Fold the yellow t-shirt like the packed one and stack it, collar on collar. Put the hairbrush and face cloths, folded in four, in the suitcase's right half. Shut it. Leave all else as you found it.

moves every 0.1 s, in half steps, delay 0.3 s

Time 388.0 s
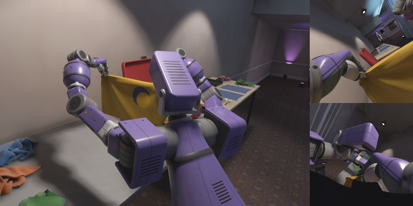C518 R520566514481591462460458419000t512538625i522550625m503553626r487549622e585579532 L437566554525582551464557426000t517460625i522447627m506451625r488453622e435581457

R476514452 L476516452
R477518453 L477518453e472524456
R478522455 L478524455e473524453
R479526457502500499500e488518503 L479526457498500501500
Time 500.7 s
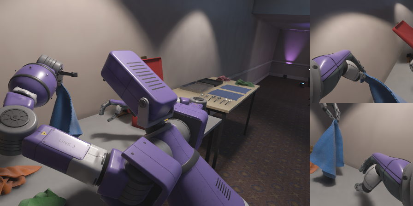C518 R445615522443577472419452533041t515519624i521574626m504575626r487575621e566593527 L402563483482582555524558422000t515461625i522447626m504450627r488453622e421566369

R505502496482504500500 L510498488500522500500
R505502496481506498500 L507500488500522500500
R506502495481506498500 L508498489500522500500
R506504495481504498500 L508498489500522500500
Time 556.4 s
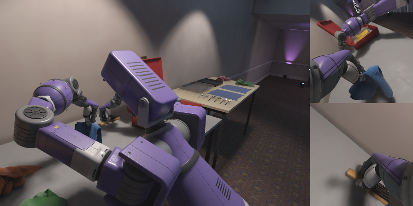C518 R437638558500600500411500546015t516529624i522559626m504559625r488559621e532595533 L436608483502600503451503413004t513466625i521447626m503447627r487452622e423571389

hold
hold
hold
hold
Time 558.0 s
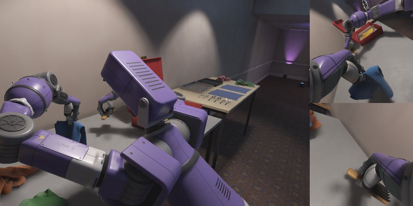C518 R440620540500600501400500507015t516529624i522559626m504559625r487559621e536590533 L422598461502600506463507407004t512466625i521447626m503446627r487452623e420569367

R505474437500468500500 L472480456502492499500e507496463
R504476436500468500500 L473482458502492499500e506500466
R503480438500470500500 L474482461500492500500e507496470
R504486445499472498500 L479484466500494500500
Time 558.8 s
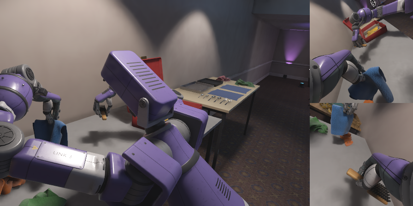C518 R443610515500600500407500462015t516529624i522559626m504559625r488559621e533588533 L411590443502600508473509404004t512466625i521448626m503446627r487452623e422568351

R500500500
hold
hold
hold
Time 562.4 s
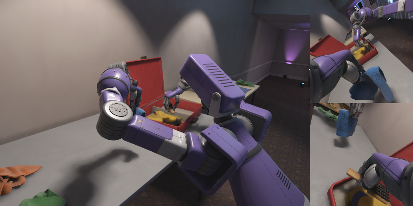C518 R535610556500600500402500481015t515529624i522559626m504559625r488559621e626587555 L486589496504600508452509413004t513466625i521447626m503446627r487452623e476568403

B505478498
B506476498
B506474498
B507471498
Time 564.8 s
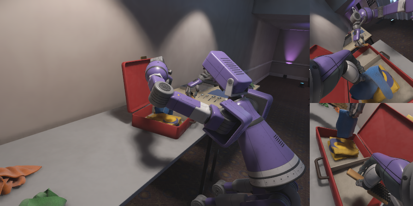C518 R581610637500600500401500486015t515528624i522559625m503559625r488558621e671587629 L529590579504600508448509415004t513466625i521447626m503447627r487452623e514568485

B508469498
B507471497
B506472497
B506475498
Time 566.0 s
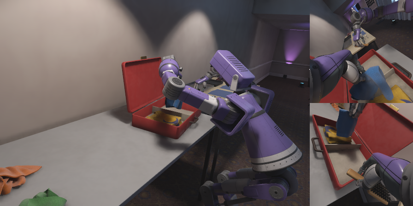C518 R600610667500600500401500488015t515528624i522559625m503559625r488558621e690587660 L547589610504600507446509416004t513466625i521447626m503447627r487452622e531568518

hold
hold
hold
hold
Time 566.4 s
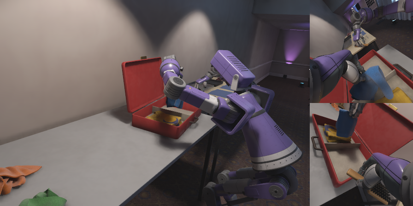C518 R601610669500600500401500488015t515528624i522559625m503559625r488558621e692587662 L548589612504600507446509416004t513466625i521447626m503447627r487452622e532568521

hold
hold
hold
hold
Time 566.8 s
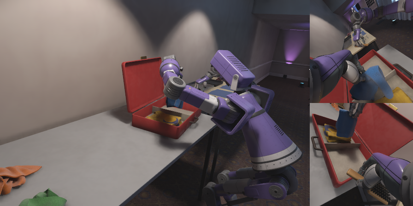C518 R601610669500600500401500488015t515528624i522559625m503559625r488558621e692587662 L548589612504600508446509416004t513466625i521447626m503447627r487452622e532568521

hold
hold
hold
hold
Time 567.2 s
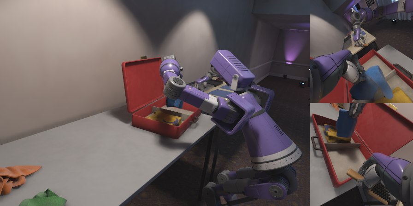C518 R601610669500600500401500488015t515528624i522559625m503559625r488558621e692587662 L548589612504600508446509416004t513466625i521447626m503447627r487452622e532568521

hold
hold
hold
hold
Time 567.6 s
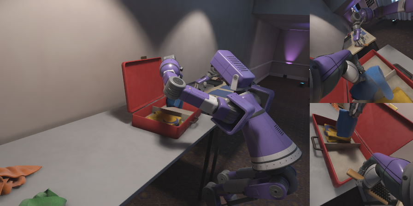C518 R601610669500600500401500488015t515528624i522559625m503559625r488558621e692587662 L548589612504600508446509416004t513466625i521447626m503447627r487452622e532568521

hold
hold
hold
hold
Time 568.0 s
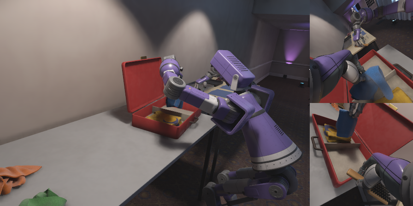C518 R601610669500600500401500488015t515528624i522559625m503559625r488558621e692587662 L548589612504600508446509416004t513466625i521447626m503447627r487452622e532568521

hold
hold
hold
hold
R489500496500492500500
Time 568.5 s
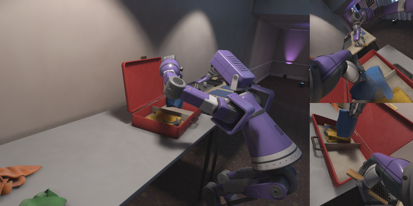C518 R601610669500600500401500488015t515528624i522559625m503559625r488558621e692587662 L548589612504600508446509416004t513466625i521447626m503447627r487452622e532568521

R479500493500484500500
R466502490500474500500
R459506489500468500500
R453508490500466500500
R450508489500466500500
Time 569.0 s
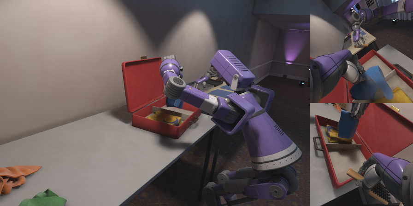C518 R599610668500600500402500482015t515528624i522559625m503559625r488558621e689587663 L548589612504600508446509416004t513466625i521447626m503447627r487452622e532568521

R450510489500466500500
R451512491500466500500
R449514492501464502500
R445516492501464502500
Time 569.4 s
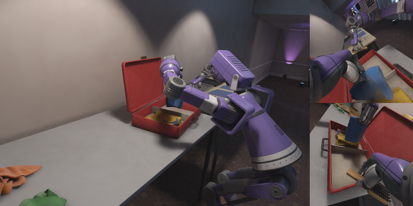C518 R589611666500600500409500459015t515528624i522559625m503559625r488558621e677588665 L548589612504600507446509416004t513466625i521447626m503447627r487452622e532568521

R437524491500466500500e418502487
R434532492500466500500e406502481
R436540496502466499500e409504473
R442548495503466501500e410508471
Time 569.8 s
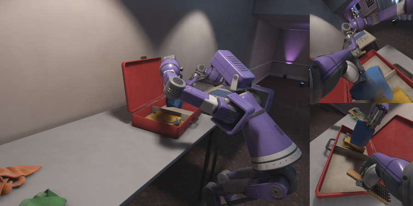C518 R578614665500600500422500437015t515528624i522559625m503559625r488558621e662589664 L548589612504600507446509416004t513466625i521447626m503447627r487452622e532568521

R456556497503470501500e426514472
R474560502503476501500e449516478
R489564505502486499500
R495566504502492499500
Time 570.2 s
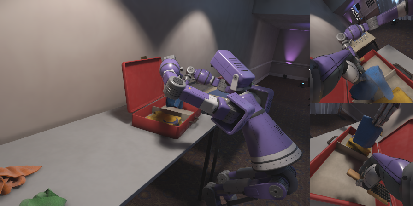C518 R565622663500600500441500419015t515528624i522559625m503559625r488558621e642590659 L548590612504600507446509416004t513466625i521447626m503447627r487452622e532568521

R500554504i498471484m502486493r501494498
R502538504
R501520502
hold
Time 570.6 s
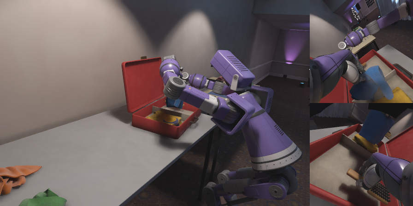C518 R561636664501600501451501413015t515528624i522559625m503559625r488558621e634595655 L548590612504600507446509416004t513466625i521447626m503447627r487452622e532568521

hold
hold
hold
hold
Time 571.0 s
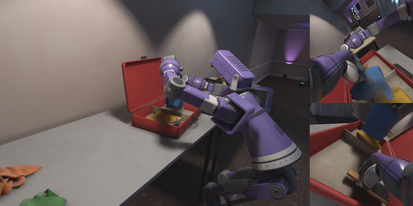C518 R561641664501600501451501413015t514528624i520558625m506559625r488559621e635598655 L548589612504600508446509416004t513466625i521447626m503447627r487452622e532568521

R500498500
hold
R500498500t504545478i499471485m499486493
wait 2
R501510502
R502518504
R502522504
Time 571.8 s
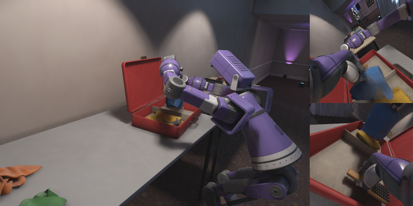C518 R561641664501600501451501413015t514528625i521558625m504559625r488558621e635598655 L548589612504600508446509416004t513466625i521447626m503447627r487452622e532568521

R502518504
R501514502
R501508502
hold
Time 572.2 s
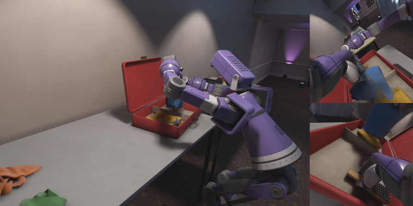C518 R562643665500600501451501413015t514528625i521558625m503559625r488558621e635599655 L548589612504600508446509416004t513466625i521447626m503447627r487452622e532568521

hold
R500500500
hold
Rt503535486i499478490m501490495r500496498
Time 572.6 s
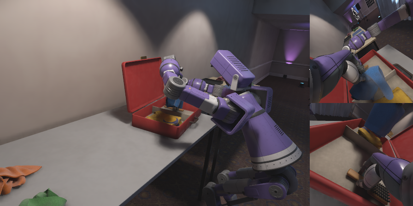C518 R562646665501600501451501413015t514528625i521558625m503559625r488558621e635600655 L548589612504600508446509416004t513466625i521447626m503447627r487452622e532568521

Rt501513497i500492498m500496499r500499499
Rt500499500i500501500m500501500r500501500
Ri499501500r500501500
Rt500499499i499502499m500502499r500502500
Rt500499500i500502500m500502500r500503500
Rt500497500i500506500m500506500r500506500
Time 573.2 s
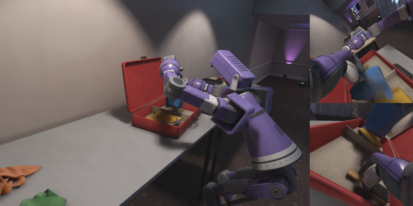C518 R562646665501600501451501413019t514526625i521560626m503560625r488559621e635600655 L548589612504600508446509416004t513466625i521447626m503447627r487452622e532568521

Rt500493499i500511500m500511500r500511501
Rt501496500r500510501
hold
Rt500501500i501502500
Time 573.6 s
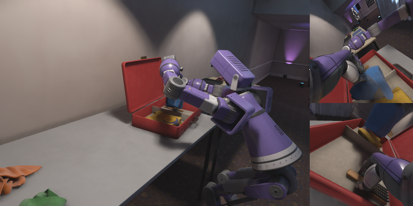C518 R562646665500600501451501413026t514523625i520564625m503564625r488564621e635600655 L548589612504600508446509416004t513466625i521447626m503447627r487452622e532568521

Rm501501501
Rt500501500
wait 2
R499480498
R499458498
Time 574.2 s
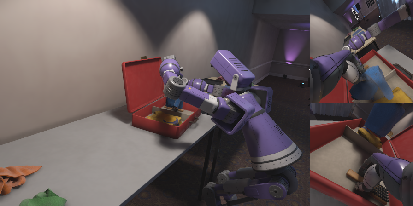C518 R562646665500600501451501413037t515521624i521572625m504573626r488572622e635600655 L548589612504600508446509416004t513466625i521447626m503447627r487452622e532568521

R499436498500502500500
R501424497498504501500
R501414497498508501500e506456504
R506422499498512501500e515458508
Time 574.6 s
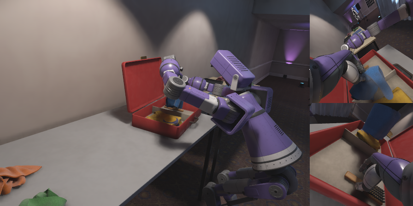C518 R562640665500600501451501413037t515521624i521572625m504573626r488572622e635598655 L548589612504600508446509416004t513466625i521447626m503447627r487452622e532568521

R520432504498520501500
R534448510498528501500
R552460519500532500500
R563464525500532500500
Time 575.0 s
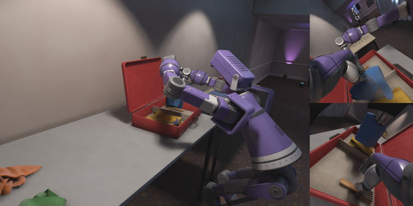C518 R562623664500600500445500416037t515521624i521572625m504573626r488572622e636590656 L548590612504600508446509416004t513466625i521447626m503447627r487452622e532568521

R567468527499532498500
R568472529498532501500
R565476528497532504500
R565480528495532504500e588496506
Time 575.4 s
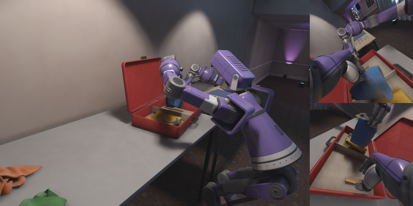C518 R574614668500600501428500431037t515521624i521572625m504573626r488572622e652588662 L548589612504600508446509416004t513466625i521447626m503447627r487452622e532568521

R566482530495532504500
R564484531496532506500
R562488530496530506500
R559492529498526505500
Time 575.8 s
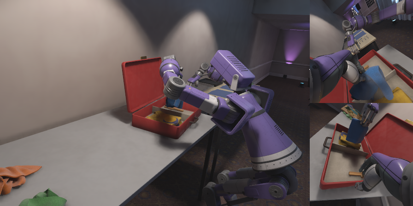C518 R588609674497600499413497450037t515521624i521572625m504573626r488572622e669588665 L548589612504600508446509416004t513466625i521447626m503447627r487452622e532568521

R547494524497520504500
R533496517497514504500
R515500508498508501500
R505500502
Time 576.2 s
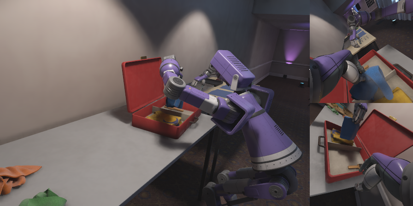C518 R600607680493600498405492469037t515521624i521572625m504573626r488572622e686588664 L548589612504600508446509416004t513466625i521447626m503447627r487452622e532568521

R500500500
hold
hold
hold
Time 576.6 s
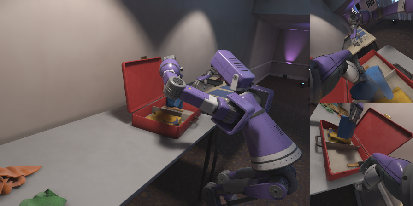C518 R603607682492600497404491474037t515521624i521572625m504573626r488572622e690589663 L548590612504600508446509416004t513466625i521447626m503447627r487452622e532568521

hold
hold
hold
hold
hold
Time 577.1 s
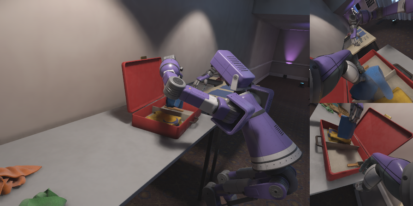C518 R603607682492600497404491474037t515521624i521572625m504573626r488572622e690589663 L548589612504600508446509416004t513466625i521447626m503447627r487452622e532568521

L503500501
L512504505496498502500
L523510511493498504500
L535516516490496507500
L543522519488496508500
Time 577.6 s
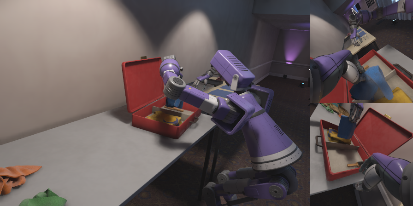C518 R603607682492600497404491474037t515521624i521572625m504573626r488572622e690589663 L548589612504600508446509416004t513466625i521447626m503447627r487452622e532568521

L543530519487494509500
L540536518484494508500
L534542515484494508500e512484534
L529548508484496508500e511486528
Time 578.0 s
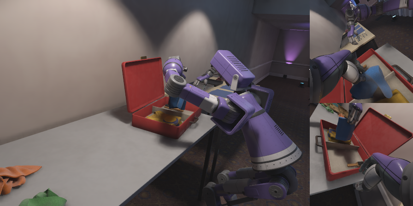C518 R603607682492600497404491474037t515521624i521572625m504573626r488572622e690589663 L554593615500600501448501415004t513466625i521448626m503447627r487452622e533566525

L522550505487496509500
L519550506487496509500i497530484
L520552513486498507500
L519550520487498506500
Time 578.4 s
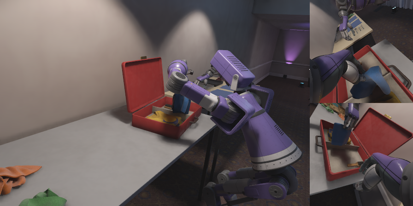C518 R603607682492600497404491474037t515521624i521572625m504573626r488572622e690589663 L562602618494599489452487413004t513466625i521448626m503447627r487452622e536563532

L519544529m502517491
L520538537496500502500
L519534539498500501500e518502545
L519536539e517506543
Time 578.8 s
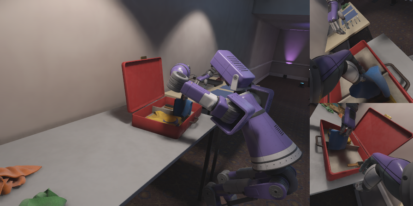C518 R603607682492600497404491474037t515521624i521572625m504573626r488572622e690589663 L565612620489597479455476414003t513467625i521449626m503448626r487452622e537564539

L518532536m500517490
L518532531
L512524525
L509516518
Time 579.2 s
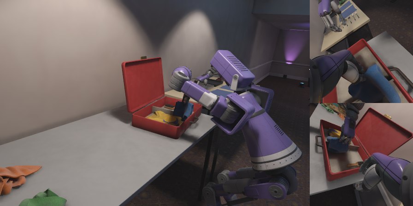C518 R603607682492600497404491474037t515521624i521572625m504573626r488572622e690589663 L569620628488597477455474414003t513467625i521450626m505448627r487452622e540565548

L504508509
hold
hold
L500500500
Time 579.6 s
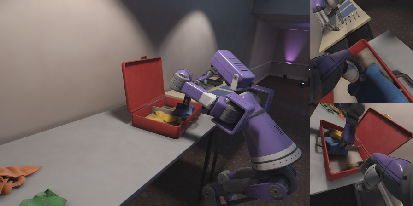C518 R603607682492600497404491474037t515521624i521572625m504573626r488572622e690589663 L572625633488597477455474414003t513467625i521449626m504448626r487452622e542568554

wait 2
L504506507
L508514516
L512522525
L513526531
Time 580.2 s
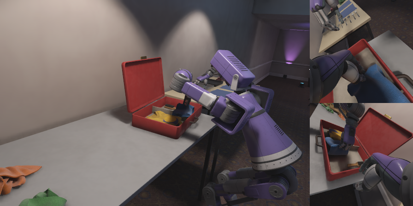C518 R603607682492600497404491474037t515521624i521572625m504573626r488572622e690589663 L573626633488597477455475414003t513467625i521449626m504448626r487452622e542569555

L516528532
L516530532
L514530533e521510530
L513532531502500499500e519514531
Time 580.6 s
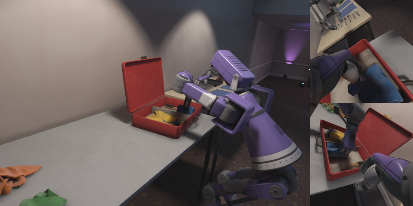C518 R603607682492600497404491474037t515521624i521572625m504573626r488572622e690589663 L575631639488597477455474414003t513467625i521449626m504448626r487452622e545571559

L513530527504500500500
L511530522
L508526516504500498500
L505518511
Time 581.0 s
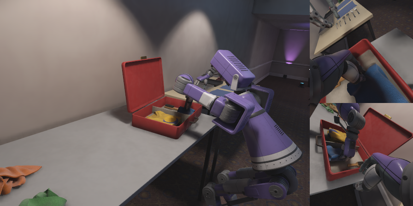C518 R603607682492600497404491474037t515521624i521572625m504573626r488572622e690589663 L578637646489597478455475414003t513467625i521449626m504448626r487452622e549575566

L502510504
hold
hold
hold
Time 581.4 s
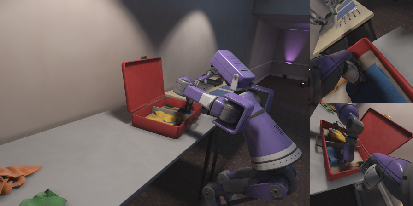C518 R603607682492600497404491474037t515521624i521572625m504573626r488572622e690589663 L580642649490597480455477414003t513467625i521449626m504448626r487452622e550578569

L499502498505500497500t508454475i497525487m501514492r500499500
L499500498511500495500t505474489i499504497m500501496r500491500
Lt502501498i500487500m499487499r499482500
Lt501511500i500481500m498485499r500480499
Lt502515500i500482498m499485499
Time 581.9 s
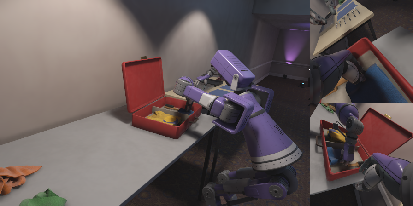C518 R603607682492600497404491474037t515521624i521572625m504573626r488572622e690589663 L580642649490598481455479414003t513467625i521449626m505447626r487452622e549579568

Lt501514500r501492500
Lt500505500i500497500m499497500
Lt500499500r500498500
Li500502500
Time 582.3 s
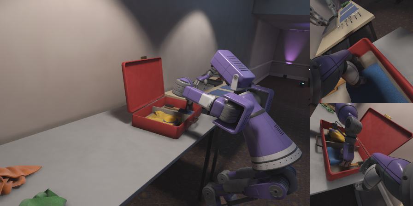C518 R603607682492600497404491474037t515521624i521572625m504573626r488572622e690589663 L580642649492598484454482413028t515474624i521431626m504431625r487432621e548579567

Li500502500
L500498500502500499500
L501484502505500497500
L502468504509500496500
